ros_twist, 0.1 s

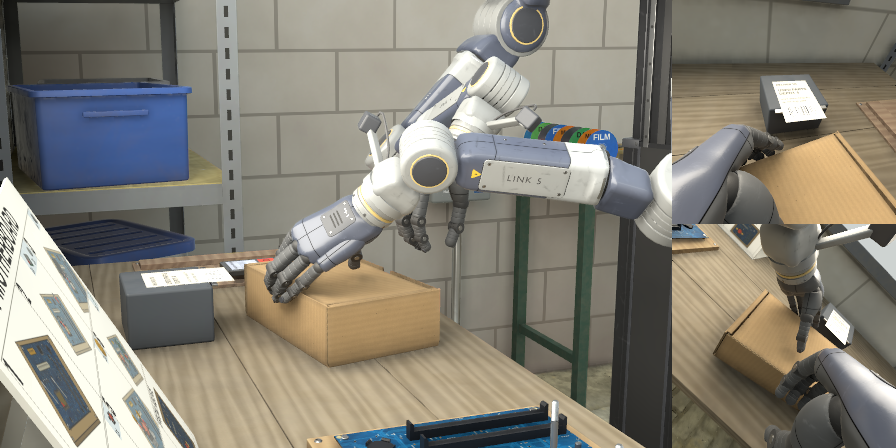R 405 18 931, 0 0 -100, 100 -3 0, 30, tips 15 24 124, 21 69 125, 4 69 125, -13 70 122, -27 71 110. L 587 -4 908, -22 -63 -75, -98 17 14, 96, tips 11 8 123, 21 -106 124, 4 -106 126, -12 -107 122, -28 -104 103. Base. Camera 1116 978 1186, -49 -85 -19, -87 50 -1

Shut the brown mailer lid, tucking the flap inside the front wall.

right_twist: {linear: {x: -0.001, y: -0.002, z: 0.003}, angular: {x: 0.00, y: 0.00, z: 0.00}}
right_gripper: {position: 0.031}
right_thumb: {thumb_x: 0.000, thumb_y: 0.000, thumb_z: 0.000}
right_index: {index_x: 0.000, index_y: 0.000, index_z: 0.000}
right_middle: {middle_x: 0.000, middle_y: 0.000, middle_z: 0.000}
right_ring: {ring_x: 0.000, ring_y: 0.000, ring_z: 0.000}
right_little: {little_x: 0.000, little_y: 0.000, little_z: 0.000}
left_twist: {linear: {x: -0.046, y: -0.003, z: 0.007}, angular: {x: -0.02, y: 0.14, z: 0.00}}
left_gripper: {position: 0.096}
left_thumb: {thumb_x: 0.003, thumb_y: 0.010, thumb_z: -0.004}
left_index: {index_x: 0.000, index_y: 0.000, index_z: 0.000}
left_middle: {middle_x: 0.000, middle_y: 0.000, middle_z: 0.000}
left_ring: {ring_x: 0.000, ring_y: 0.000, ring_z: 0.000}
left_little: {little_x: 0.000, little_y: 0.000, little_z: 0.000}
cmd_vel: {linear: {x: 0.000, y: 0.000}, angular: {z: 0.00}}
